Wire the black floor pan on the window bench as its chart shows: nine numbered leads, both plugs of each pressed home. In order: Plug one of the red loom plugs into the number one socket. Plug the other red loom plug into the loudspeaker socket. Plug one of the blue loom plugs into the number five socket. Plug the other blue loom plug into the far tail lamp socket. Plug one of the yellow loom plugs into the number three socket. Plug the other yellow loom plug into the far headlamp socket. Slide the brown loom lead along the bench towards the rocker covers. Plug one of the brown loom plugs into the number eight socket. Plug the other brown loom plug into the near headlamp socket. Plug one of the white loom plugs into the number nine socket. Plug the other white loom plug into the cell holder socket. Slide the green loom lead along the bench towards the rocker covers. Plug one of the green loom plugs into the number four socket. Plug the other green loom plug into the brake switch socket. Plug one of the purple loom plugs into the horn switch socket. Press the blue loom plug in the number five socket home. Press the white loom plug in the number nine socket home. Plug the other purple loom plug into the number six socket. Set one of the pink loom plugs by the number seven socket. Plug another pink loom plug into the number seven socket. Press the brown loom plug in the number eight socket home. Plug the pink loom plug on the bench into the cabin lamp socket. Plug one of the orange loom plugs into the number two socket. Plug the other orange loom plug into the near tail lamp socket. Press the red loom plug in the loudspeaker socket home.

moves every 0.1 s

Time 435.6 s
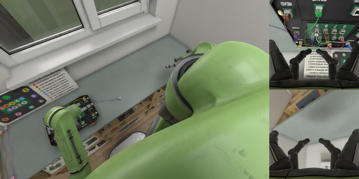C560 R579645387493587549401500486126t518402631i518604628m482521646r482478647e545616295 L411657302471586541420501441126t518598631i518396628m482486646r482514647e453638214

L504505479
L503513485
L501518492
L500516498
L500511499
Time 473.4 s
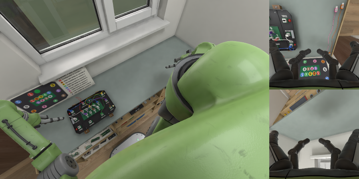C560 R579645387493587549401500486126t518402631i518604628m482521646r482478647e545618295 L372655278492599491420488441126t518598631i518396628m482483646r482516647e433621233

L469522476475501487500
L474522472476501487500
L480522468477502486500
L485521465477503484500
L491521462478503483500
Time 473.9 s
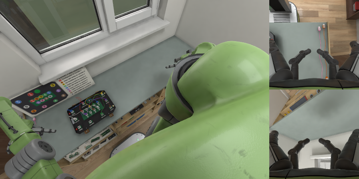C560 R580645387493587549401500486126t518402631i518604628m482521646r482478647e545618295 L361666261518586451415489449126t518598631i518396628m482483646r482516647e414609245

L495523460479503483500e468484514
L499527461481504483500
L501529465484504485500
L503530473488503488500
L502527481492502492500
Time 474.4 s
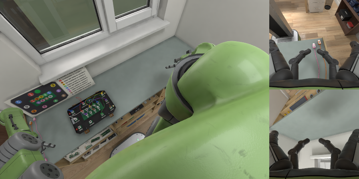C560 R580645387493587549401500486126t518402631i518604628m482521646r482478647e545618295 L362680244535560428411499455126t518598631i518396628m482483646r482516647e399607250

L502520489
L501513496
L501506499
L501502499500501500500
hold
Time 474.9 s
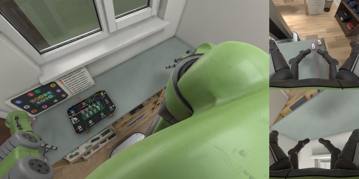C560 R580645387493587549401500486126t518402631i518604628m482521646r482478647e545618295 L362685242536558427410500456126t518598631i518396628m482483646r482516647e396610251

L500499500
hold
hold
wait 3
L502499499
hold
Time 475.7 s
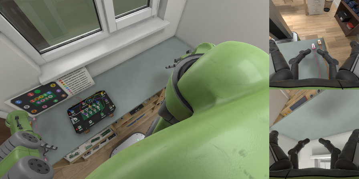C560 R580645387493587549401500486126t518402631i518604628m482521646r482478647e545618295 L362685242535558427410500457126t518598631i518396628m482483646r482516647e396610251

hold
hold
L502501499500503500500
L503502499500507500500
L506505496500509500500
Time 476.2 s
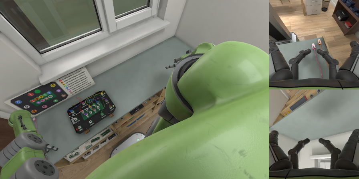C560 R580645387493587549401500486126t518402631i518604628m482521646r482478647e545618295 L363686242531558425407500462126t518598631i518396628m482483646r482516647e399612251

L507506492499509500500
L507508489499506500500
L505508488
L503508489
L502508493
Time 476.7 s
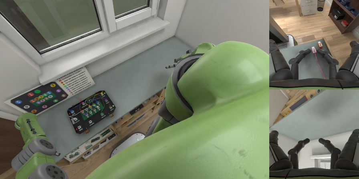C560 R580646387493587549401500486126t518402631i518604628m482521646r482478647e545618295 L365690237526558422405500469126t518598631i518396628m482483646r482516647e406620247

L501506497
L501503498
L501501499
hold
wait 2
Lm500514496r500496500
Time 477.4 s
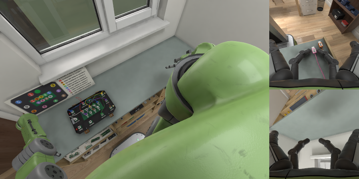C560 R579646387493587549401500486126t518402631i518604628m482521646r482478647e545618295 L365691237525558422405500469126t518598631i518396628m482483646r482516646e406621247

Lm500515495r500485495
hold
Lm500507497
Lm500508497r499488496
Lr499489496
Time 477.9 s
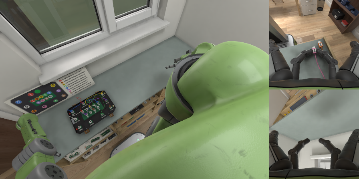C560 R580646387493587549401500486126t518402631i518604628m482521646r482478647e545618295 L365691237525558422405499469126t518598631i518396628m482490644r482514646e406621247

Lr499489496
Lm500509496r499489496
Lr499489496
Lr499489496
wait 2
L501497499
L501493499
L502484503501500501500
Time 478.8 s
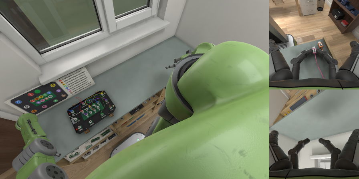C560 R580646387493587549401500486126t518402631i518604628m482521646r482478647e545618295 L365690237525558422405500469126t518598631i518396628m482490645r482514646e407621246

L503476508503500504500
L505466517505500508500
L508460526507500512500
L512459536510500516500
L515462543512500518500
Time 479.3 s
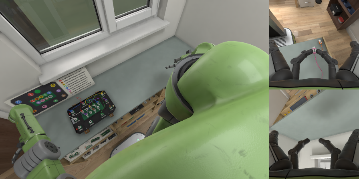C560 R580645387493587549401500486126t518402631i518604628m482521646r482478647e545618295 L368674248514569429406487469126t518598631i518396628m482490645r482514646e417613245

L519470547515500519500
L522478549517499519500
Re500501500 L526487549520499518500e530498492
L529494548522499517500e530504489
Re501501501 L533500546523499515500e530512484
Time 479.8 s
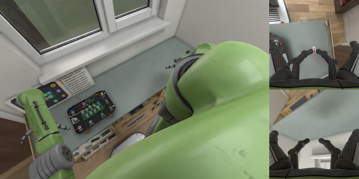C560 R579646387493587549401500486126t518402631i518604628m482521646r482478647e545618295 L378664274486588455414467461126t518598631i518396628m482490645r482514646e434610241

L537502544525500513500
L539503540526500511500
L542505536527500509500
L545506532528500507500
L546506528529501505500
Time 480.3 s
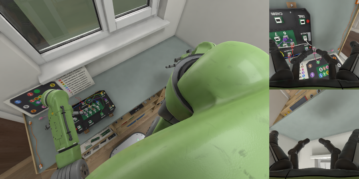C560 R579645387493587549401500486126t518402631i518604628m482521646r482478647e545617295 L398665296468595496421471446126t518598631i518396628m482490645r482514646e448617227

L548506523529501502500
L547505518529502500500
L542504512525502499500
L534503508520502498500
L523503505514502498500
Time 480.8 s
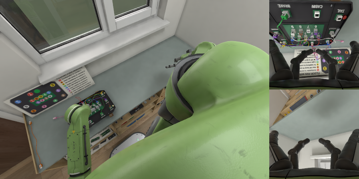C560 R579645387493587549401500486126t518402631i518604628m482521646r482478647e545617296 L420667306467587537420495440126t518598631i518396628m482490645r482514646e454623207

L513503502509501499500
L505502501
hold
L500500499
hold
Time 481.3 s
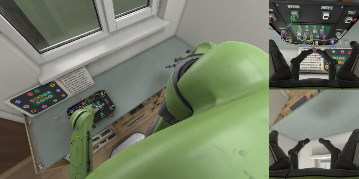C560 R579645387493587549401500486126t518402631i518604628m482521646r482478647e545617296 L424668307468584544420500440126t518598631i518396628m482490645r482514646e455623203

hold
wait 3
L498501500
hold
hold
hold
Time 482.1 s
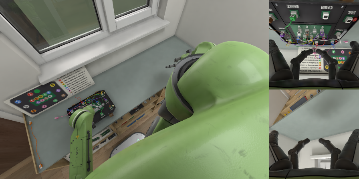C560 R579645387493587549401500486126t518402631i518604628m482521646r482478647e545617296 L423668307468584544420500441126t518598631i518396628m482490645r482514646e455623204

L500503499500499501500
L500507499500498502500
L500513499500497503500
L499518499500496504500
L499522499500497503500
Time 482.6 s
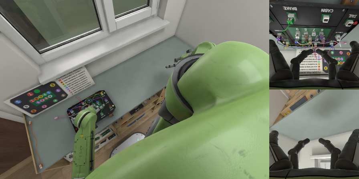C560 R579645387493587549401500486126t518402631i518604628m482521646r482478647e545617296 L423673307462582542422497437126t518598631i518396628m482490645r482514646e454625204

L500522499500498502500
L500521499
L500518499
L500512499
L500508499
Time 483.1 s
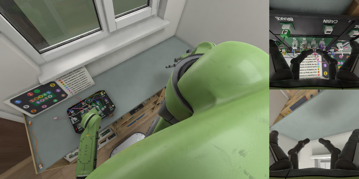C560 R579645387493587549401500486126t518402631i518604628m482521646r482478647e545617296 L423683307460582541423495436126t518598631i518396628m482490645r482514646e454627204

hold
hold
hold
hold
hold
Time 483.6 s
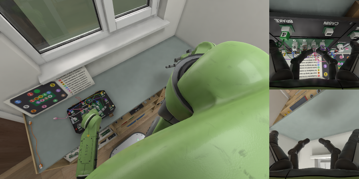C560 R579645387493587549401500486126t518402631i518604628m482521646r482478647e545617296 L423684307460582542423495436126t518598631i518396628m482490645r482514646e454627204

hold
hold
hold
hold
L500499498499499499500
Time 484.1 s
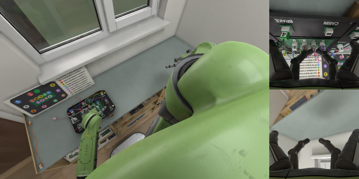C560 R579645387493587549401500486126t518402631i518604628m482521646r482478647e545617296 L423684307460582541423495436126t518598631i518396628m482490645r482514646e454627204

L500499498497498498500
L501499499497498498500
L501501499498499499500
L500503499499499499500
L500504499
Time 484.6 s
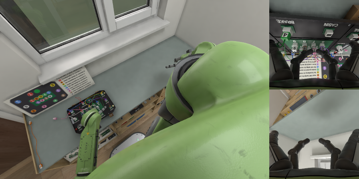C560 R579645387493587549401500486126t518402631i518604628m482521646r482478647e545617296 L423685307461584537425495434126t518598631i518396628m482490645r482514646e454627207

L500504499
L500504499
hold
hold
L499501499
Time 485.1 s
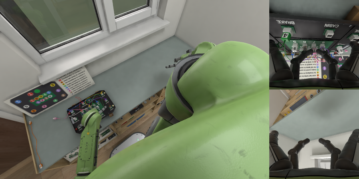C560 R579645387493587549401500486126t518402631i518604628m482521646r482478647e545617296 L424685307461584538425495434126t518598631i518396628m482491644r482514646e453627207

L500499499
L500498498
L500498498
L500499498
L500501499
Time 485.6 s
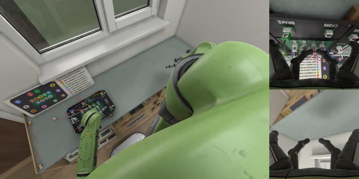C560 R579645387493587549401500486126t518402631i518604628m482521646r482478647e545617296 L424685307462584537425495434126t518598631i518396628m482490644r482514646e454627206

L500503499
L500504499
hold
hold
L500501499
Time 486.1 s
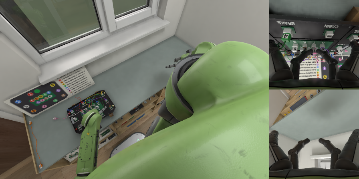C560 R579645387493587549401500486126t518402631i518604628m482521646r482478647e545617296 L424685307461584538425495434126t518598631i518396628m482491644r482514646e453627207

L500499499499500500500
L500498498
L500498498
hold
L500501499
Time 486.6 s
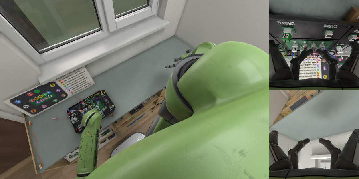C560 R579645387493587549401500486126t518402631i518604628m482521646r482478647e545617296 L424685306461585537425495434126t518598631i518396628m482490644r482513646e454627206

L500503499
L500504499
hold
hold
hold
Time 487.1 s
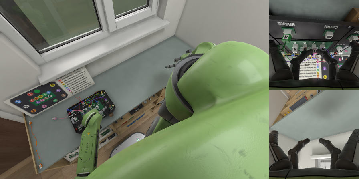C560 R579645387493587549401500486126t518402631i518604628m482521646r482478647e545617296 L424685307461584537425495434126t518598631i518396628m482491644r482513646e453627207

L500501498
L500498498
L500492498
L500485498
L501479495
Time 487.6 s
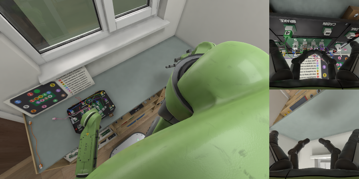C560 R579645387493587549401500486126t518402631i518604628m482521646r482478647e545617295 L424681306461584537425495434126t518598631i518396628m482495642r482508644e454626206

L502478490
L502481484499500501500
L503486478499500502500
Re500499500 L503490473499499503500e499498477
L503493472499499503500
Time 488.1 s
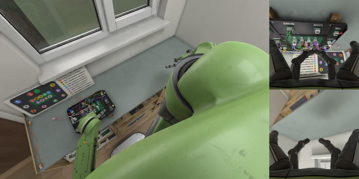C560 R579644387493587549401500486126t518402631i518604628m482521646r482478647e545617296 L426673296459584536426492434126t518598631i518396628m482495642r482508644e453623198

L502495477
L501497484499500501500
L501499491
hold
hold
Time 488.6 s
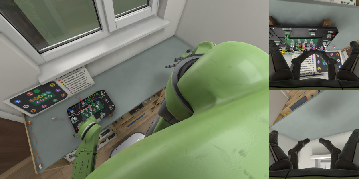C560 R579644387493587549401500486126t518402631i518604628m482521646r482478647e545617296 L427672290458583535426490434126t518598631i518396628m482495642r482508644e453621191

hold
hold
hold
hold
hold
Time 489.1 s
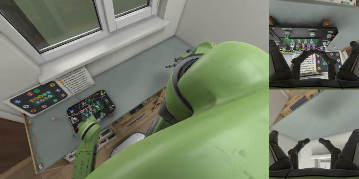C560 R579644387493587549401500486126t518402631i518604628m482521646r482478647e545617296 L427672290458584535426490434126t518598631i518396628m482495642r482508644e453622191

hold
hold
Lt500494505m500494504r500505502
Lt500501500m500487504r500510502
Lt500501499r500510502
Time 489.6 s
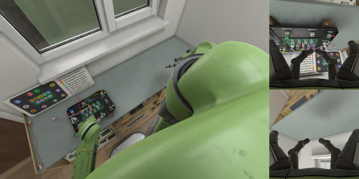C560 R579644387493587549401500486126t518402631i518604628m482521646r482478647e545617296 L427672290458584535426490434126t518596633i518396628m482488646r482513646e453622191

hold
Lt500502499
Lt500501500
hold
hold
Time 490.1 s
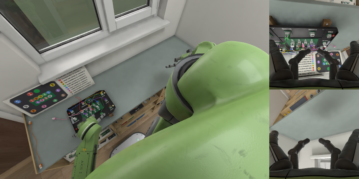C560 R579644387493587549401500486126t518402631i518604628m482521646r482478647e545617296 L427672290458584535426490434126t518599631i518396628m482482647r482518646e453622191

Lt500502499
hold
Lt500502499
Lt500501499
L499498499t500501499
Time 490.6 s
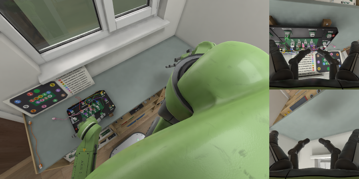C560 R579644387493587549401500486126t518402631i518604628m482521646r482478647e545617296 L427672290458584535426490434126t518601630i518396628m482482647r482518646e453622191

L499492499
L500485499499500500500
L498478498497502501500
L495475496495504502500
L492478492490508502500
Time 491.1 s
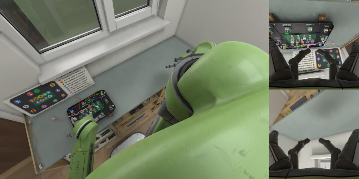C560 R579644387493587549401500486126t518402631i518604628m482521646r482478647e545617296 L426662289458585532423485438126t518602629i518396628m482482647r482518646e453620192

L489485490485511503500
L485495489481515504500
L482503489479517505500
L480507489478517505500
L480507491478517506500
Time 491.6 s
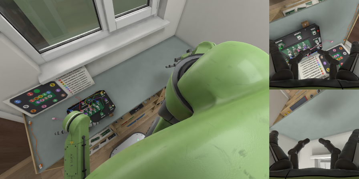C560 R579644387493587549401500486126t518402631i518604628m482521646r482478647e545617296 L417662283457590513412462471126t518602629i518396628m482482647r482518646e455618199

L478506494478517506500
L477504496478517506500
L476501499478517505500
L475499501478518505500
L473498503478518506500
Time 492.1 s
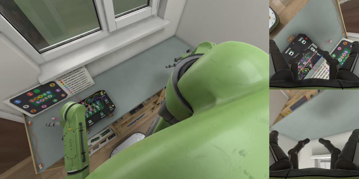C560 R579644387493587549401500486126t518402631i518604628m482521646r482478647e545617296 L405663282450586492414452517126t518602629i518396628m482482647r482518646e454620211

L473498504478517506500
L472498507479517506500
L470498509479518506500
L469499511479518506500
L469502513478518505500
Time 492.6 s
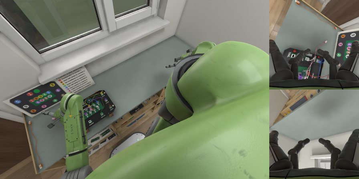C560 R579644387493587549401500486126t518402631i518604628m482521646r482478647e545617295 L389662286438575478431460560126t518602629i518396628m482482647r482518646e450622225

L467505515478518506500
L466509518479518506500
L465515520479518506500
L465521521480518506500
L467528520481517505500
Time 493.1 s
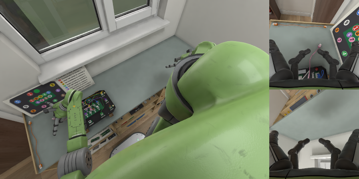C560 R579644387493587549401500486126t518402631i518604628m482521646r482478647e545617295 L370669296424559472456485589126t518602629i518396628m482482647r482518646e444625239

L470531518483516505500
L477531515488513504500
L484527510492509503500
L492520505
L498513501500503501500
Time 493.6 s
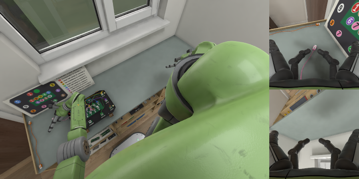C560 R579644387493587549401500486126t518402631i518604628m482521646r482478647e545617295 L361682302417550474471501596126t518602629i518396628m482482647r482518646e440626249

L500507499
hold
hold
hold
hold
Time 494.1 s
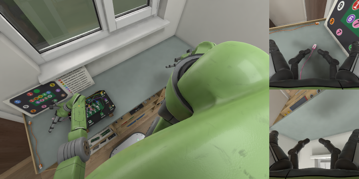C560 R579644387493587549401500486126t518402631i518604628m482521646r482478647e545617295 L361683302417550475472500596126t518602629i518396628m482482647r482518646e440626249

L500501498500504499500
L500502497500508499500
L498504494501512499500
L494506494501513499500
L490508495500510500500
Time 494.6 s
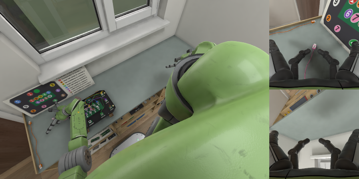C560 R579644387493587549401500486126t518402631i518604628m482521646r482478647e545617295 L359685301415552490488500599126t518602629i518396628m482482647r482518646e442629241

L487509497500505500500
L488510498
L492508499
L497507498
L498504498
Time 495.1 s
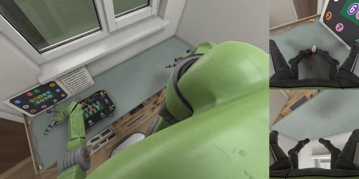C560 R579644387493587549401500486126t518402631i518604628m482521646r482478647e545617295 L355690300415551492490500600126t518602629i518396628m482482646r482518646e441630240

hold
Lr500501501
hold
Lm500500501r500501502
Lm500508501r500492501
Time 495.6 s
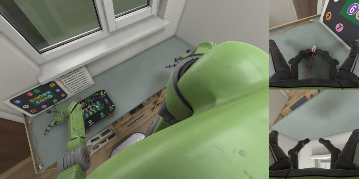C560 R579644387493587549401500486126t518402631i518604628m482521646r482478647e545617295 L355689301415551492491500600126t518602629i518396628m482482647r482517647e440630241

L500502498500500500500m500514496r500487496
Lm500513496r500488496
hold
L500502497
Lr499492497
Lr499493497
Lr499493498
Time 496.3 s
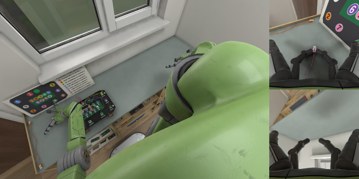C560 R579644387493587549401500486126t518402631i518604628m482521646r482478647e545617295 L355690301414551492491500600126t518602629i518396628m482489646r482513646e440630241

Lr499493498
Lm500506498r499493498
Lr499493498
Lr499493498
Lr499493498
Lr499494498
L500499497r498494498
L500494497r498494498
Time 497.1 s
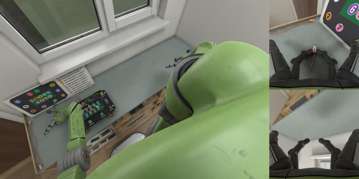C560 R579644387493587549401500486126t518402631i518604628m482521646r482478647e545617295 L355689300415551492491500600126t518602629i518396628m482489646r482513647e440630240

L500485498r498494498
L500474500500499502500m501507497r498494498
L501465500500498504500m501507497r498494498
L500456500499497506500m501507497r498493498
L501450501499496508500m501507498r498493498
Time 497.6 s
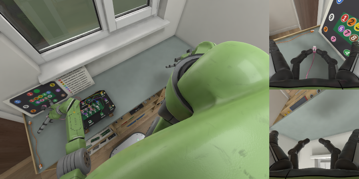C560 R579644387493587549401500486126t518402631i518604628m482521646r482478647e545617295 L355673300412546489488500599126t518602629i518396628m482489646r482513647e442628239

L503447501499496509500m501506498r498493498
L507445502499495510500
L511445503498495510500
L516447504498495510500
L520450504498495510500
